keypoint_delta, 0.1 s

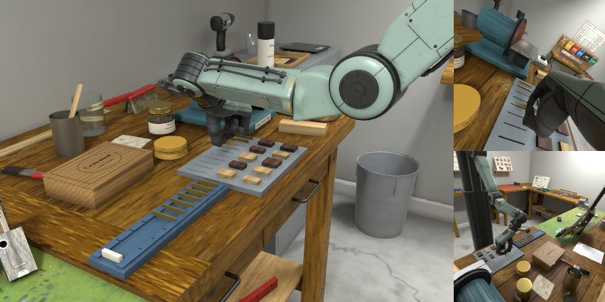R -11 418 979, -2 98 17, 63 -12 77, 0, tips 22 47 129, 25 63 131, 8 54 76, -13 50 68. Base. Camera 463, -1 41 91, 100 2 0

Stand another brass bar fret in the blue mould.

R480501451500500499500500499t502511494i502490494m500500500r500502499 B500500500
